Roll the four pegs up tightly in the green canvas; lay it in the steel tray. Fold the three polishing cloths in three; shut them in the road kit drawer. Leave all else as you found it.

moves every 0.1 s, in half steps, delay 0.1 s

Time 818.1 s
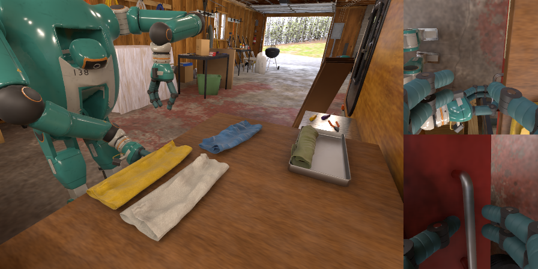C524 R465605404579542455463591521022t500480645i512520646m488519646e392539374 L465557444500600500584500446036t500527645i512474647m488474647e490486513

Rt500505500i500495500m500495500
Rt500505500i500495500m500495500
Rt500505500i500495500m500495500
Rt500505500i500495500m500495500
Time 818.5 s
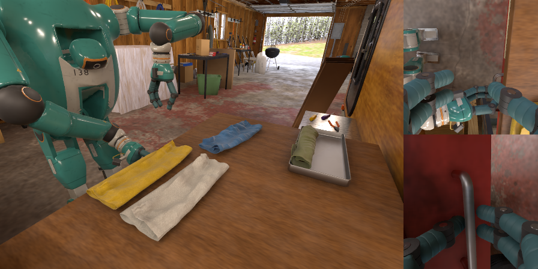C524 R465605404579542455463591521009t500487645i512513647m488513647e392539374 L465557444500600500584500446036t500527645i512474647m488474647e490486513

Rt500505500i500495500m500495500
Rt500499500i500495500m500495500
Ri500495500m500495500
Rt500506498i500497499m500497499
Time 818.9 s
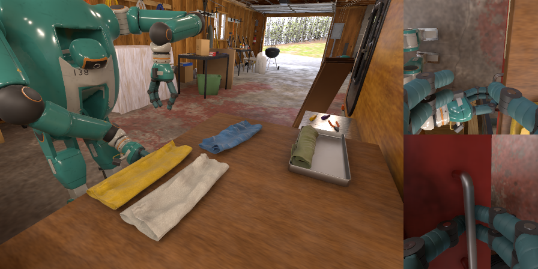C524 R465605404579543455463591521002t500488646i512507647m488507647e392539374 L465557444500600500584500446036t500527645i512474647m488474647e490486513

Rt500518492i500490494m500490494
Rt500526486i500483490m500482490
Rt500527483i500480488m500479488
Rt500524485
Ri500482490
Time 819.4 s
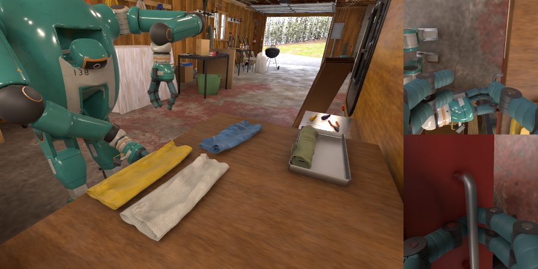C524 R466605403579542455463591521000t500496643i512504644m488503645e393539374 L465557444500600500584500446036t500527645i512474647m488474647e490486513

Ri500483491
R489502508
R486504511
R480506513
R477506515
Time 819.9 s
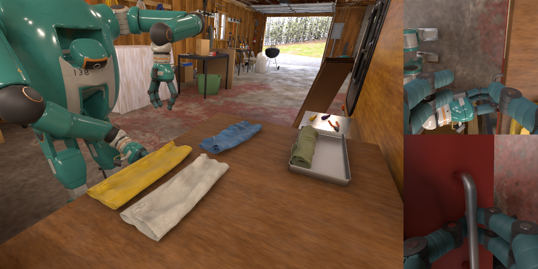C524 R466605403579542455464591520000t500496643i512503644m488502645e392539374 L465557444500600500584500446036t500527645i512474647m488474647e490486513

R475504517502498503500
R477504515504498505500
R477504515505500506500
R477504515505500506500
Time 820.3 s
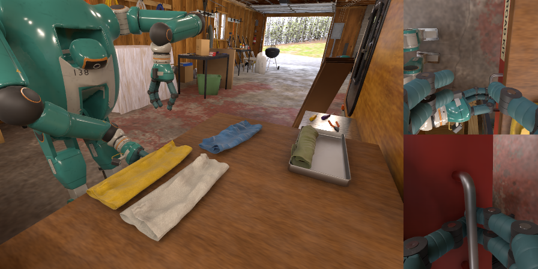C524 R464606405579543456463590521000t500495643i512502644m488501644e392540374 L465557444500600500584500446036t500527645i512474647m488474647e490486513

R477504515502500506500
R477504515502498506500
R477504515505498506500
R477502515505500506500
